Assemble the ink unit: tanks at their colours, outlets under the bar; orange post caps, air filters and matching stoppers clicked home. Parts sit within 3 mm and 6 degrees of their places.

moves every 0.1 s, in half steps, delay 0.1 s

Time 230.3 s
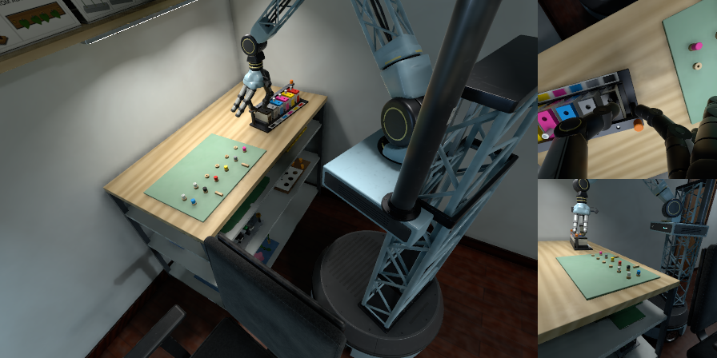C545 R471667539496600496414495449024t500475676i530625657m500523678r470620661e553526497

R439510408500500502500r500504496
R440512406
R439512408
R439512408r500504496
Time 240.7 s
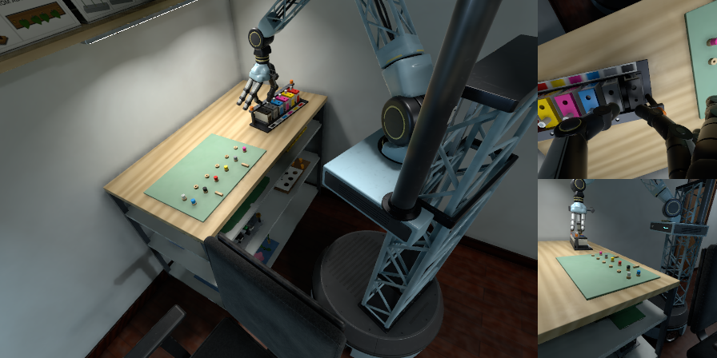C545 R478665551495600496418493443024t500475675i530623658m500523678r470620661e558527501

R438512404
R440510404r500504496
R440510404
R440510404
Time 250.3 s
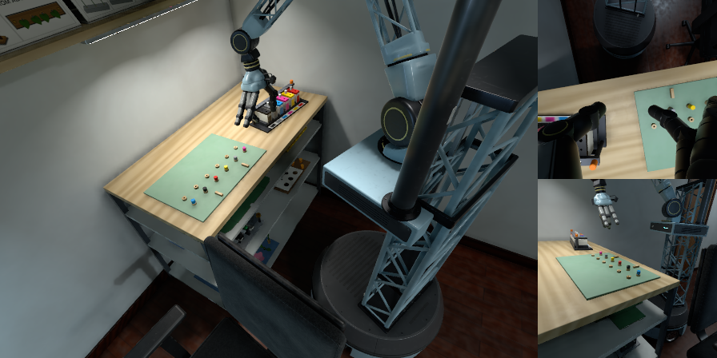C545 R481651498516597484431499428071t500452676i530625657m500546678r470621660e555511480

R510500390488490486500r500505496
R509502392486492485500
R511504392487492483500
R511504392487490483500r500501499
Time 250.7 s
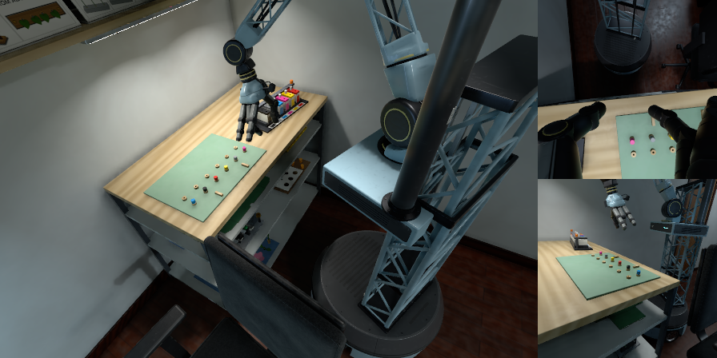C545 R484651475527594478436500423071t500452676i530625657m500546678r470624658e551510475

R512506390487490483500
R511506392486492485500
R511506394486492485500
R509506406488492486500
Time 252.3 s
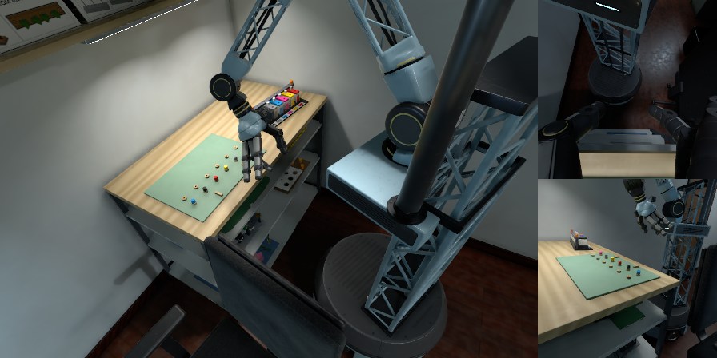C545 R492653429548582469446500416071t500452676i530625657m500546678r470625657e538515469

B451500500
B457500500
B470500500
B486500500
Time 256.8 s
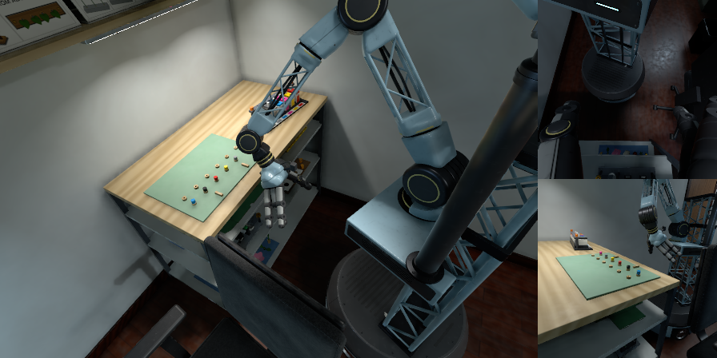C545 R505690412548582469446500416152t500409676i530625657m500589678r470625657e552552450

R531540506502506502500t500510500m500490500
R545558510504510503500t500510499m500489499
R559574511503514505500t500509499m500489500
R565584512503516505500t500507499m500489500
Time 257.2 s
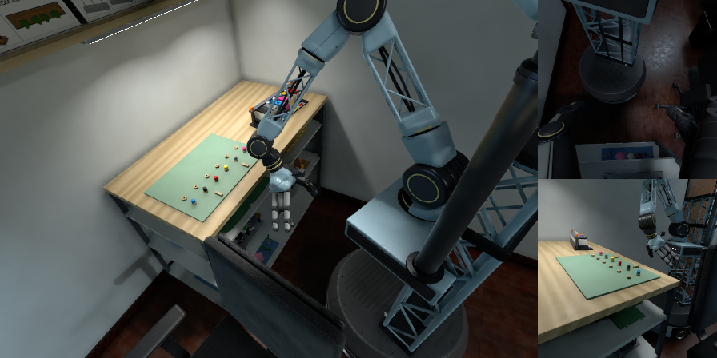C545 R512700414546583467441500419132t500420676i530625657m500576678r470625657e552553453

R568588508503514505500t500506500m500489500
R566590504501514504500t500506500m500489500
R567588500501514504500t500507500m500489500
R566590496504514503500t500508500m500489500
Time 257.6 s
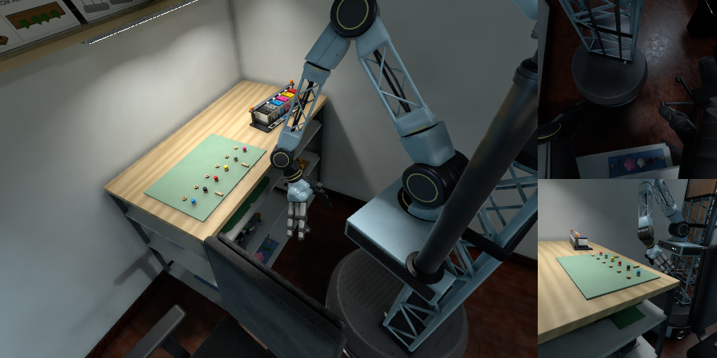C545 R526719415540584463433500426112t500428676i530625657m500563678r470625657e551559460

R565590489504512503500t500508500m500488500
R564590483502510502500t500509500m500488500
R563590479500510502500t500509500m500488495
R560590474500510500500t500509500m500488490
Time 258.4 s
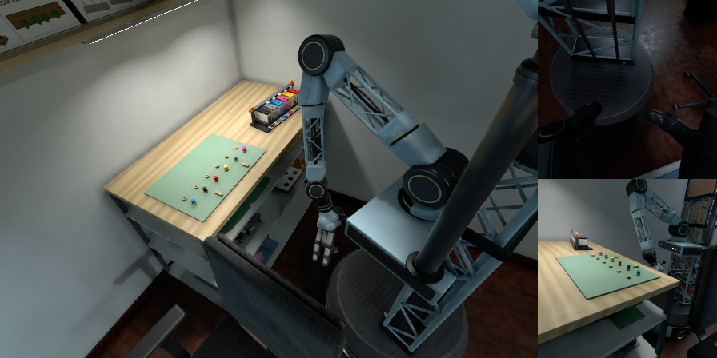C545 R552758405534584457422500438065t500446676i530625657m500534662r470625657e532589474

R551588456498506500500t500511490m500491499
R553586455498506500500t500511486m500495500
R553586455498506498500t500511486m500497500
R551584456498506498500t500510490
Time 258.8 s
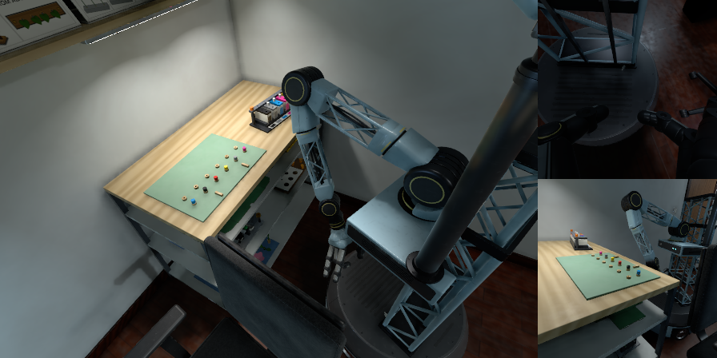C545 R564777396533582454419500442042t500460665i530625657m500525660r470625657e518614475

R551582456498506500500t500508495
R551580452498506500500t500507499
R554580449500506500500t500506500
R555576445500506500500t500505501
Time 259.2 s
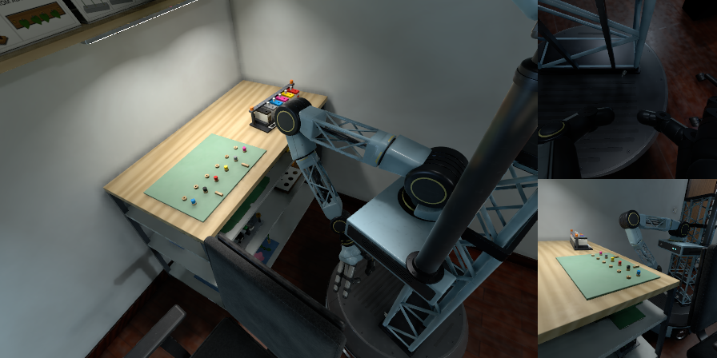C545 R574794386532581451416500445032t500470658i530625657m500525660r470625657e509641473

R550568446502506502500
R546556449502506502500t500502500
R541548454
R536542460502504500500
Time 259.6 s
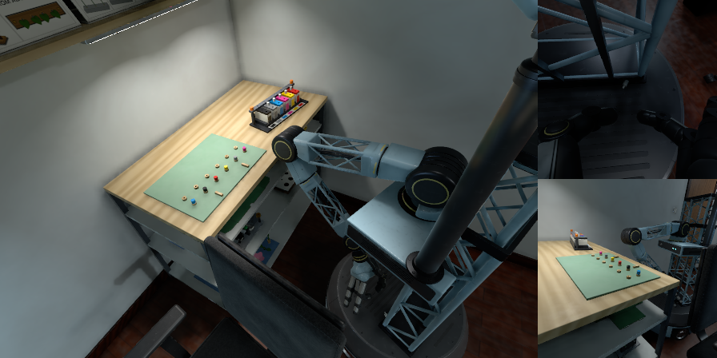C545 R585808375530581450414500449028t500473658i530625657m500525660r470625657e505667466

R528532468
R520520479
R510510492500502502500
hold
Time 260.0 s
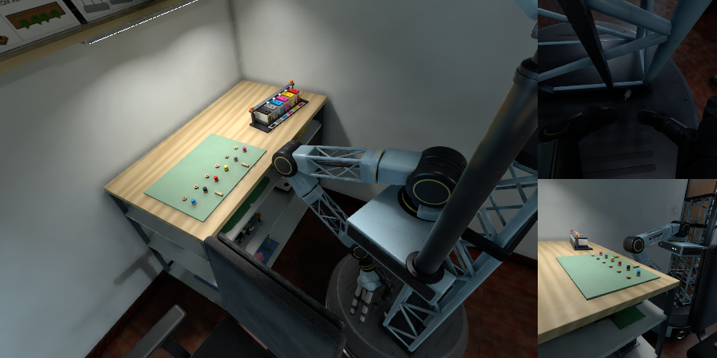C545 R590814369529582450413500450027t500474658i530625657m500525660r470625657e503681460

R500500500
hold
hold
hold
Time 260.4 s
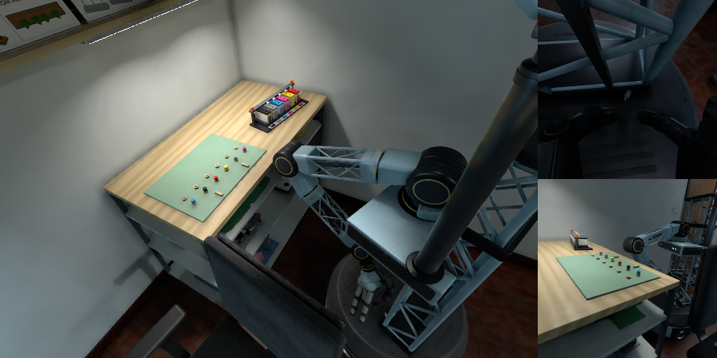C545 R590814369528582450413500451027t500474658i530625657m500525660r470625657e504682460

hold
Re508500514
Re520504526
R500500500e527506533
Re530506538
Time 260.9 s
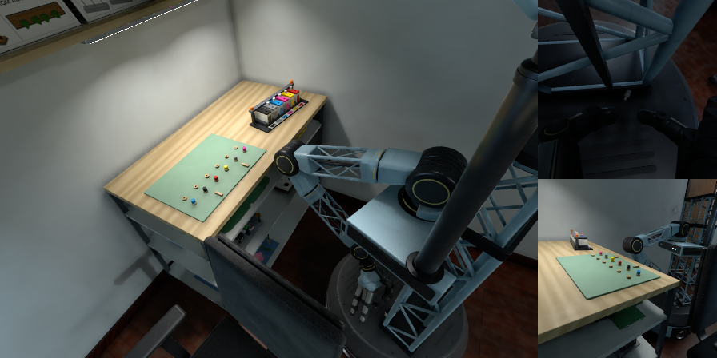C545 R590814369528582450413500451027t500474658i530625657m500525660r470625657e506682463

Re530506536
Re530506534
Re529506532
R500502498e524508525
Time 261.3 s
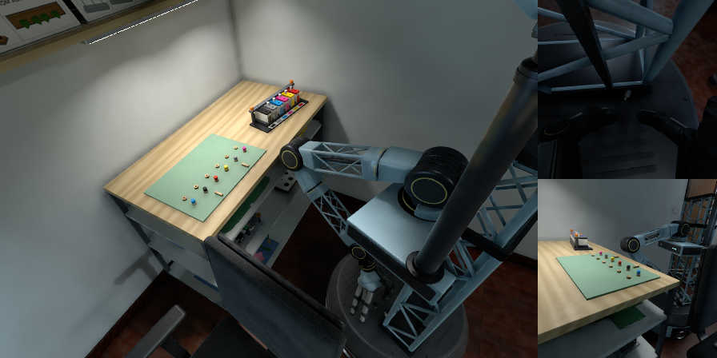C545 R590814369528582450413500451027t500474658i530625657m500525660r470625657e512683470

R503504496500498502500e512510510
R504508491499494504500e501516494
R509512483499490506500
R512516478497488508500
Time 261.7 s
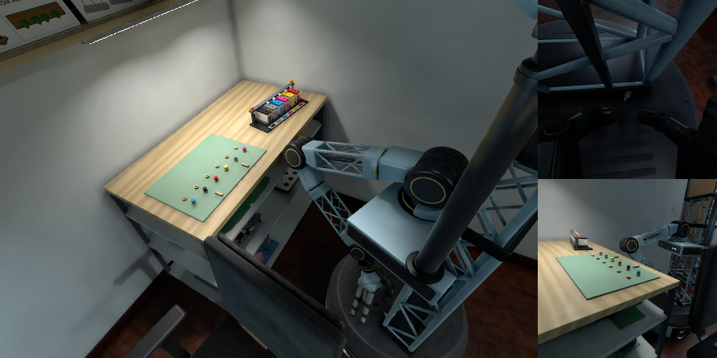C545 R590815368528582450414498449027t500474658i530625657m500525660r470625657e515686473

R512518476495488507500
R512522476495488507500
R513524474497490508500
R512524480497492506500
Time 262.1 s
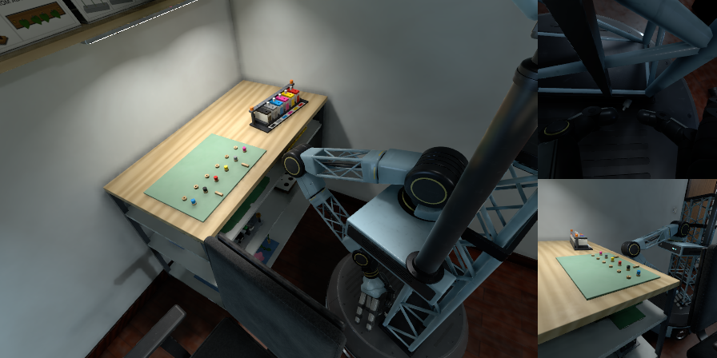C545 R593819363529582450419492442027t500474658i530625657m500525660r470625657e513692467

R511518486
R505512493
hold
hold
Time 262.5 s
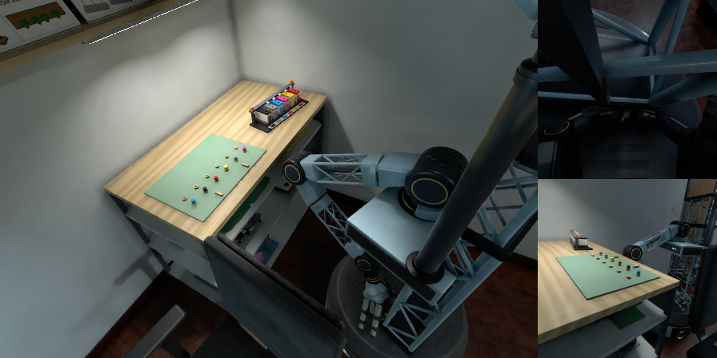C545 R595823360528582450421490439027t500474658i530625657m500525660r470625657e513698464

hold
Rt500502500m500497500
Rt500504500m500495500
Rm500495500
Rt500504500m500495500
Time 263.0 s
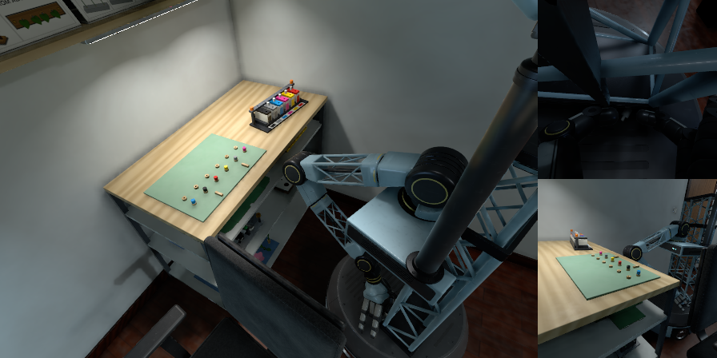C545 R595823360528582450421490439024t500475658i530625657m500522660r470625657e513698464

Rt500503500m500495500
Rt500503500m500495500
Rt500504500m500495500
Rt500504500m500495500
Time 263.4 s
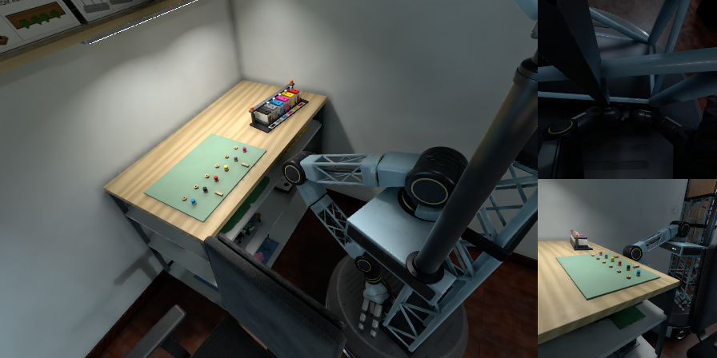C545 R595823360528582450421490439014t500479658i530625657m500517660r470625657e513698464

Rt500504500m500495500
Rt500504500m500495500
Rt500505499m500495500
Rt500501498m500497498r500499501
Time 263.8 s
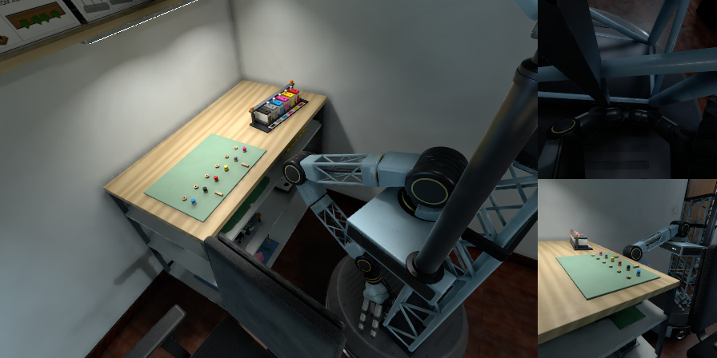C545 R595823360528582450421490439006t500482659i530625657m500512661r470625657e513698464

Rt500503497i500496503m500495496r500495504
Ri500492507r500493506
Rt500504498i500491508m500495498r500493506
Ri500494505r500492506
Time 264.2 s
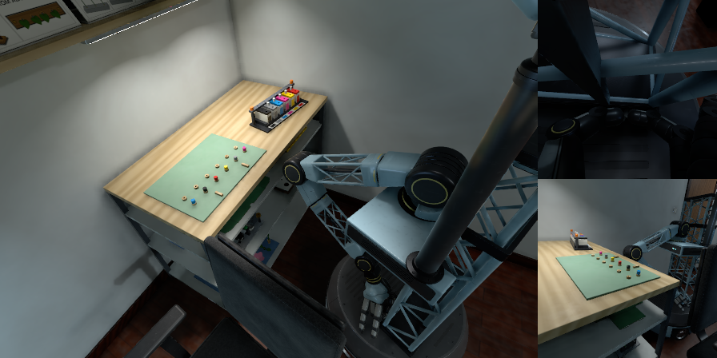C545 R595823360528582450421490439004t500483658i530619662m500510659r470621660e513698464

Ri500495503r500492506
Rt500500501i500509492m500502502r500508493
Rt500503501i500511491m500500502
Rt500504501r500510492
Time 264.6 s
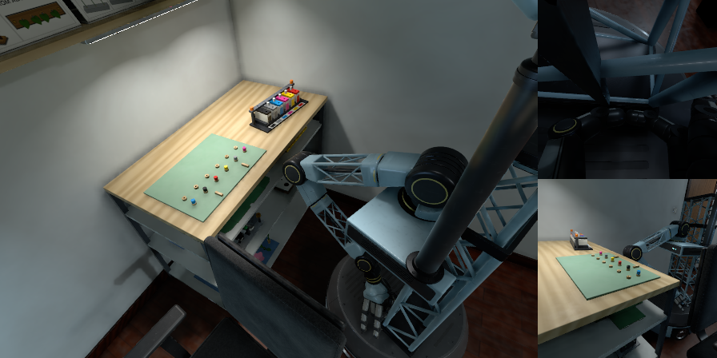C545 R595823360528582450421490439000t500485657i530612668m500507658r470615665e513698464

Rt500500501m500501501
Rt500501499i500503498m500498499r500498501
Rt500502498i500496503m500496498r500494505
Ri500492506r500493506
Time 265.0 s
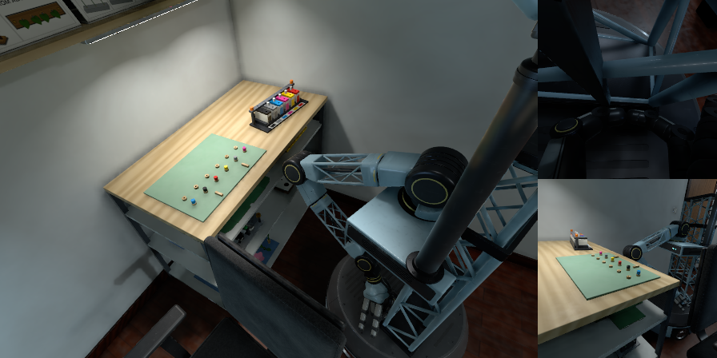C545 R595823360528582450421490439000t500486658i530623658m500508659r470624657e513698464

Ri500492506m500496498r500492506
R500500500t500503499i500492506r500492506
R500494502r500495503
R495484505t500501499i500498501m500498499r500499501
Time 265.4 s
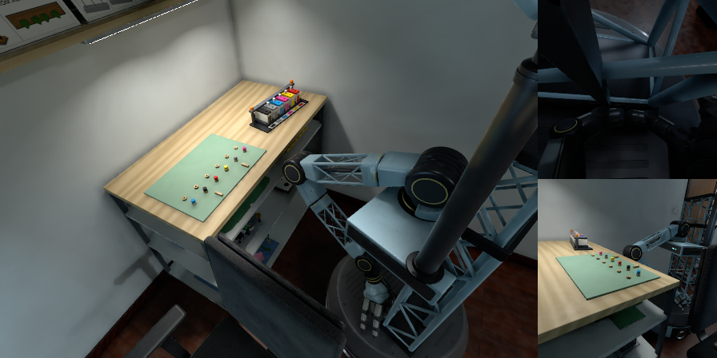C545 R595823360528582450421490439000t500486657i530615665m500507659r470615665e513698464

R487472516502500500500t500496500i500505497m500505501r500505497
R479464525t500490501i500511492m500514501r500510493
R474462532502500498500t500487502i500511491m500517501r500510492
R476466530t500490501m500513501
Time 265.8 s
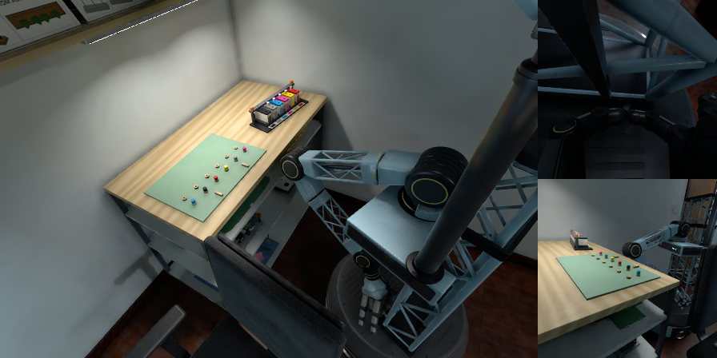C545 R592818363528582451421490439004t500484657i530618663m500511659r470619662e511691465

R482476523502500498500t500494500i500504496
R491486515i500503497
R497494506i500503497
hold
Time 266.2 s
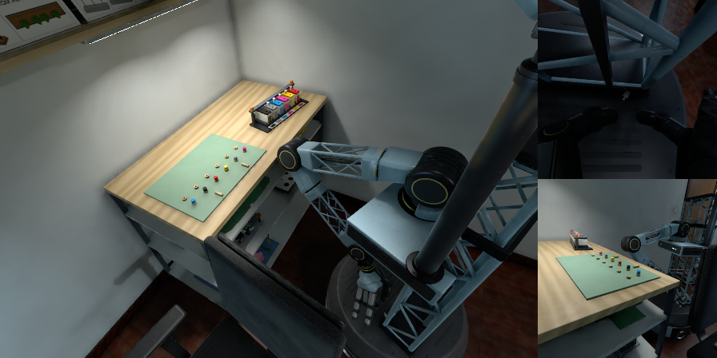C545 R588812368529583452421492439025t500475658i530620661m500523660r470625657e509681467

Ri500503497
Ri500503497
Ri500503497
Ri500503497
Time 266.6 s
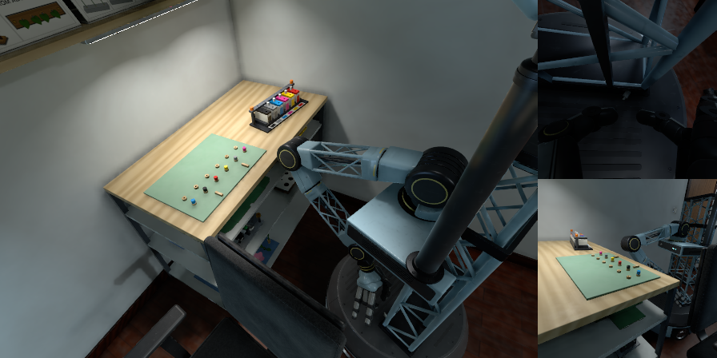C545 R588812368529583452421492439026t500474658i530619662m500524660r470625657e509681467

Ri500503497
Re510502512
Re517504519
Re520506522
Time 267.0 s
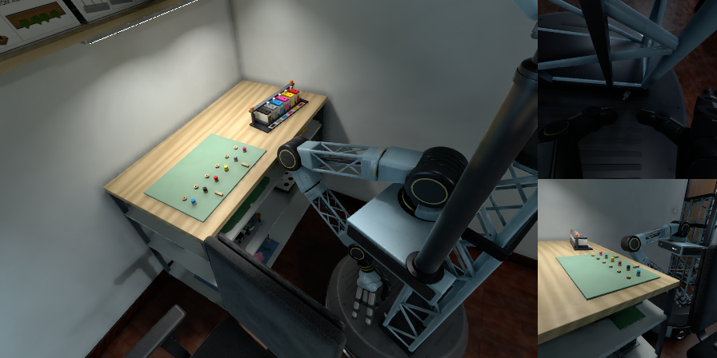C545 R588812368529583452421492439026t500474658i530616664m500524660r470625657e509681468

Ri500506495e519506520
R503504494
R506510489
R512522480500500502500i500505496
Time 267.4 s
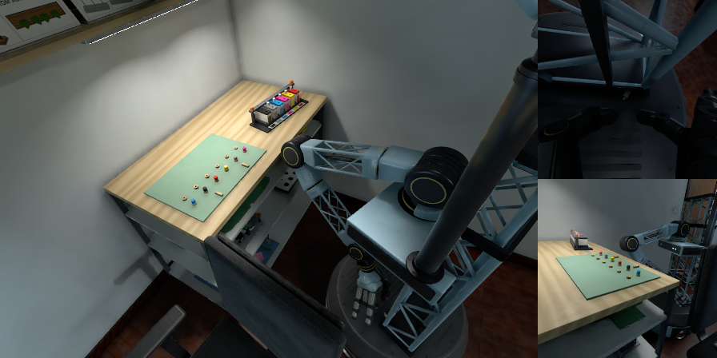C545 R589812368529583452421492439026t500474658i530617664m500524660r470625657e513682472

R517532473i500505496
R520538469498500502500i500505496
R519538471498500502500i500504496
R516530478i500503497
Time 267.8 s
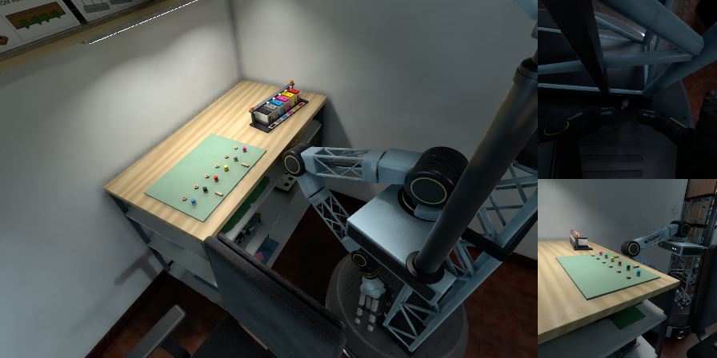C545 R592819362528582451421491439026t500474658i530622660m500524660r470625657e514692469

R511522486500500502500
R501510492
R495504495
R492500497
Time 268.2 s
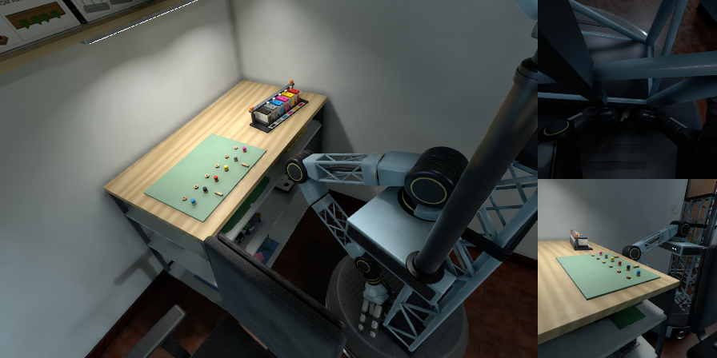C545 R594823359528582450421490439026t500474658i530624657m500524660r470625657e516699467

R492500499e500498502
R490500498
R488500498
R488500498
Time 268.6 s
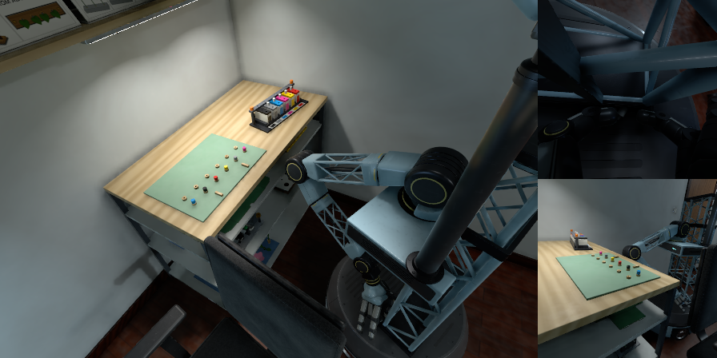C545 R592823358527582450421489439026t500474658i530624657m500524660r470625657e515699466

R488500500
R486500499
R484500497
R484500497
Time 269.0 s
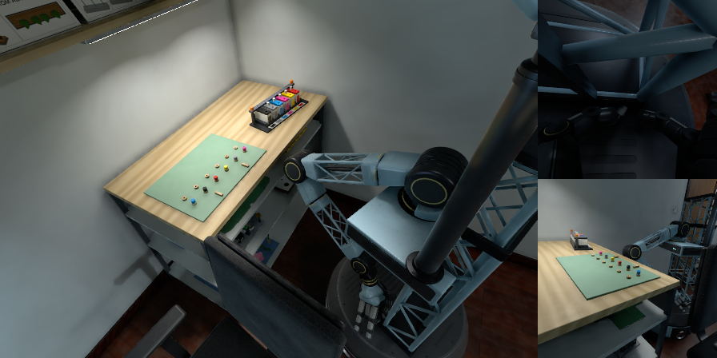C545 R589824358527582451422489439026t500474658i530624657m500524660r470625657e514697465

R484498497
R484498497
R484500497
R484500499
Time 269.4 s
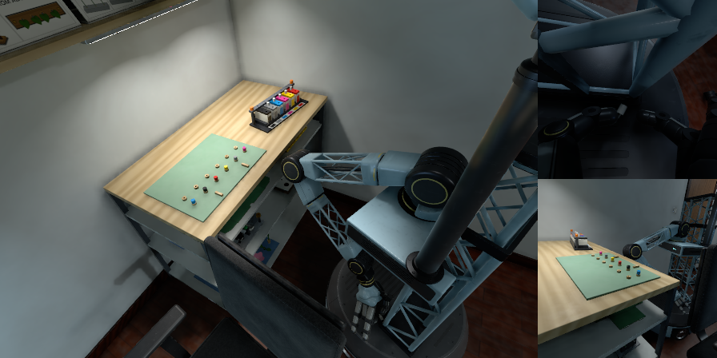C545 R586823358527582451421490439026t500474658i530624657m500524660r470625657e512695464

R486500499
R488500500
R490500498
R492500499
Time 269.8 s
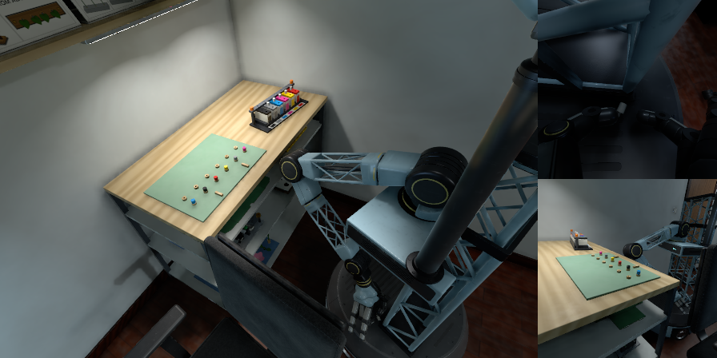C545 R583823357527582451422489439026t500474658i530624657m500524660r470625657e510693463

R494500499
hold
R498500500
hold
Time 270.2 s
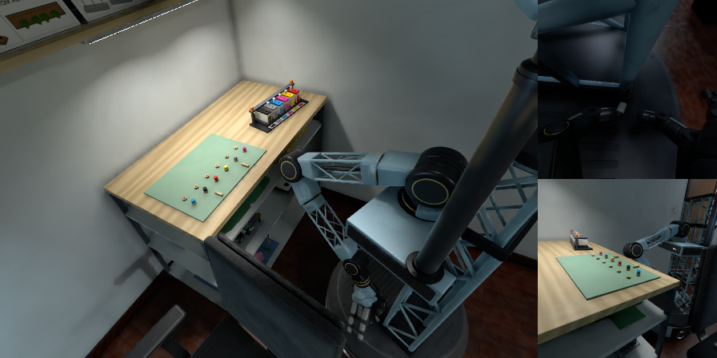C545 R582823357527582451421489439026t500474658i530624657m500524660r470625657e509692462

hold
hold
hold
hold
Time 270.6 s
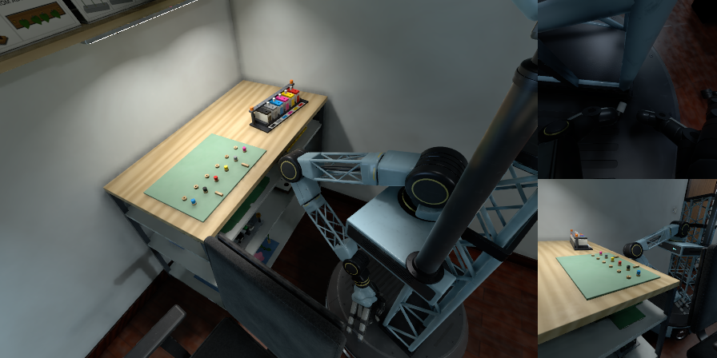C545 R582823357527582450421489439026t500474658i530624657m500524660r470625657e509692462

Re490496488
Re480492474
Re475490469
Re477492469
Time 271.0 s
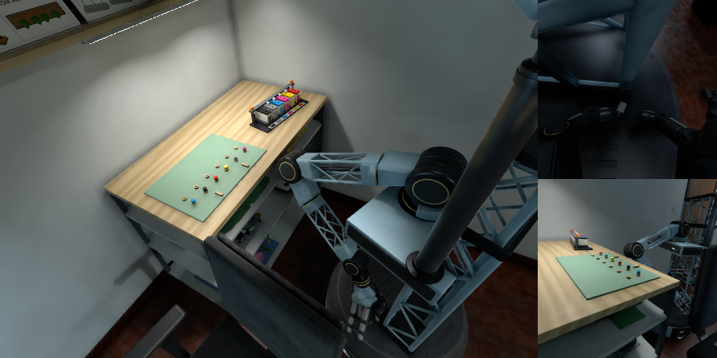C545 R582823357527582450421489439026t500474658i530624657m500524660r470625657e507691460

R502500500e477492469
R509500497500506500500e493504484
R518500493502514500500e513522506
R518500489502512500500e519528509
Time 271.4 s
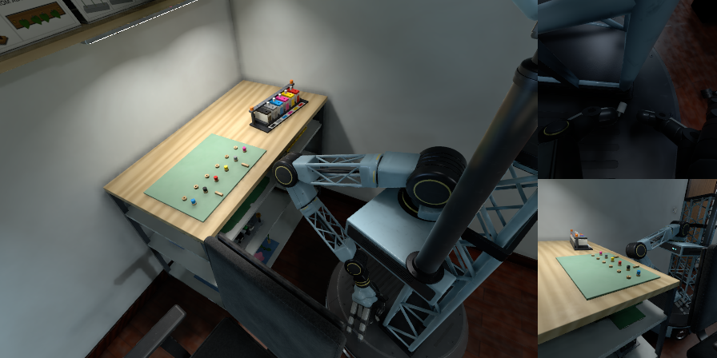C545 R582823357527582450421490440026t500474658i530624657m500524660r470625657e503690454

R511500486e508520499
R501502486500504500500e504512499
R495500493500508500500e509508508
R490500498502512502500
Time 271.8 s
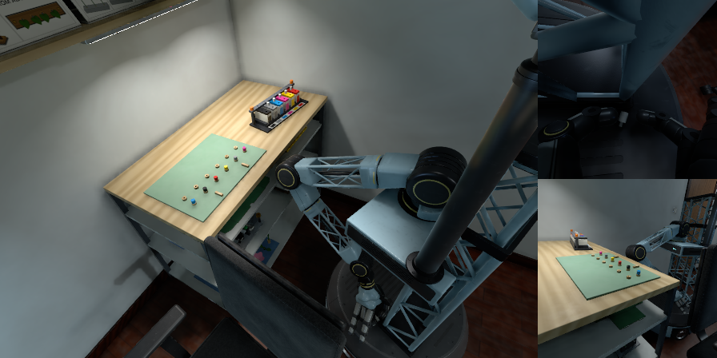C545 R584824354524583449417490445026t500474658i530624657m500524660r470625657e506695455

R488500500504514503500
R488500498504514501500
R488500498506516501500
R485500495508516503500
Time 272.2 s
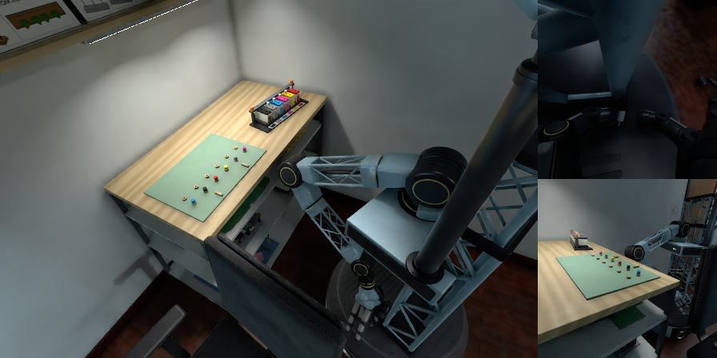C545 R582824354518584449412490453026t500474658i530624657m500524660r470625657e508696459

R485500495508516503500
R485500495508514501500
R485500495510514502500
R485500495509512504500
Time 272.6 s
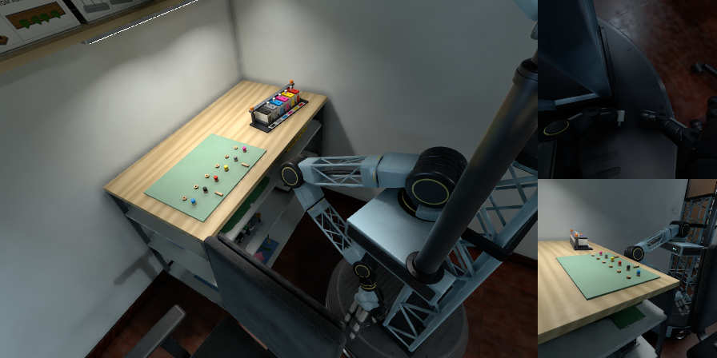C545 R579824353511587452408492463026t500474658i530624657m500524660r470625657e510698459

R485500495509510504500
R485500495510508502500
R485500493510508502500
R485500493510506502500
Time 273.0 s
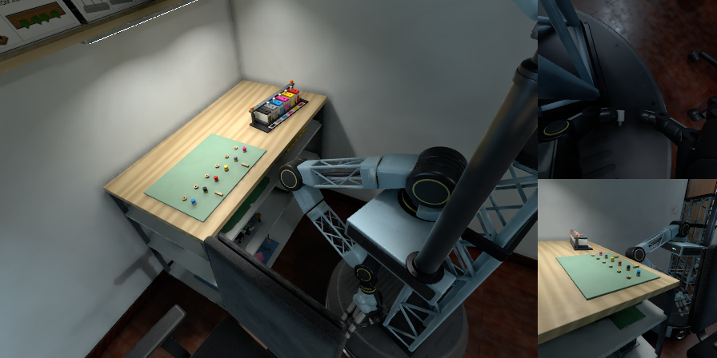C545 R575824352507590458405493469026t500474658i530624657m500524660r470625657e508699456

R485500493510504500500
R485500495508502499500
R485500495508500499500
R487500496508500501500
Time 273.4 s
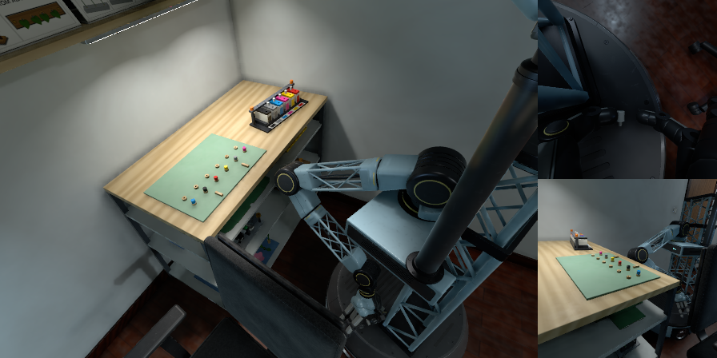C545 R572824351505593464404494472026t500474658i530624657m500524660r470625657e504698450

R489502496506502501500
R491500496504502499500
R492500497504500499500
R496500497504500501500
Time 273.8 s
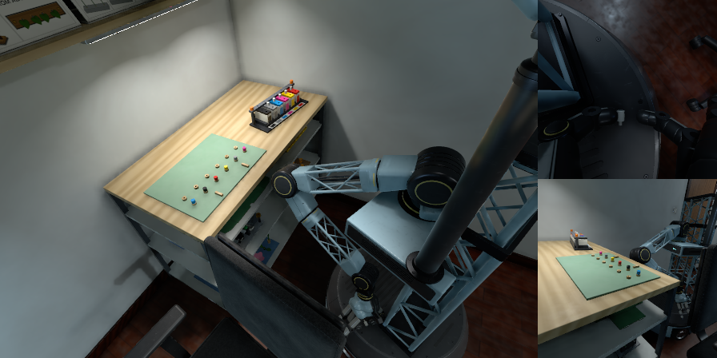C545 R569824350505595468404496473026t500474658i530624657m500524660r470625657e501697445

hold
hold
hold
hold
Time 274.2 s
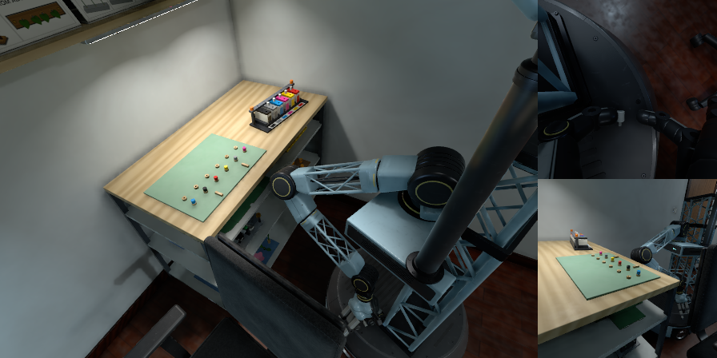C545 R569824350505595469404496473026t500474658i530624657m500524660r470625657e500696443

hold
R502500500e505504507
hold
hold
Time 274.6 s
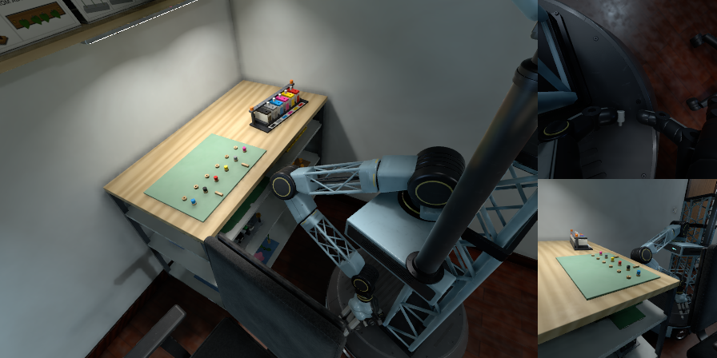C545 R569824350505595469404496473026t500474658i530624657m500524660r470625657e500697444

hold
hold
R500500500500498498500
R500502502502498498500
